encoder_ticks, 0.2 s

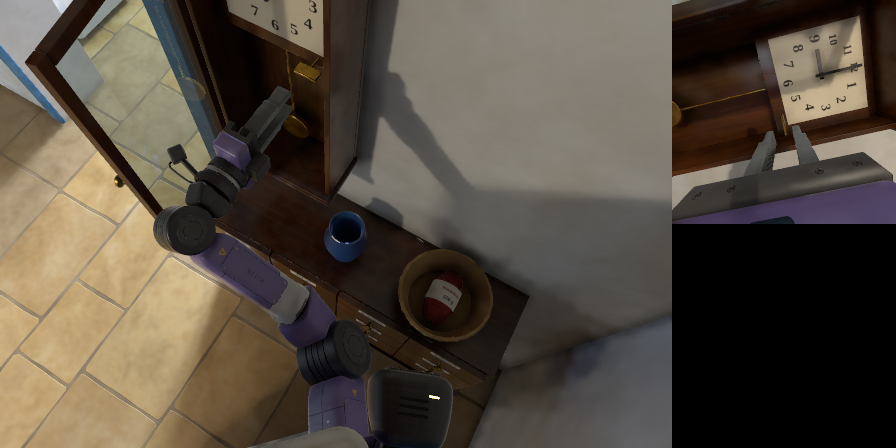R joints -73 71 -43 85 -33 -93 -41, 399 749 1513, 71 70 0, 0 0 100, 30. Torso joints 582. Camera 352 252 2191, 11 36 -92, 97 -25 2
1213,2857,1558,3015,1670,993,1581,30,582

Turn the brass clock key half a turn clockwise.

1225,2871,1570,2960,1688,1047,1591,30,582
